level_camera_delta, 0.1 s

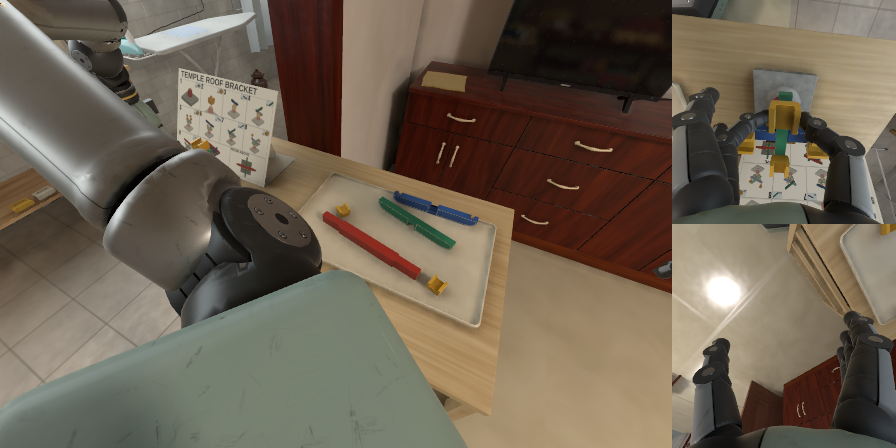R 494 305 136, 0 100 0, -42 0 91, 126, tips 0 -75 145, 23 74 147, 0 74 147, -23 74 147. L -441 395 568, 1 100 0, -89 0 45, 28, tips 0 24 144, 23 -78 145, 0 -22 146, -23 -77 145. Base. Head 65 48. Camera 599, 0 75 67, 100 0 0

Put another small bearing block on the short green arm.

R500500500 L500503500500500499485t500481493i500500500m500529487r500500500 B500500500
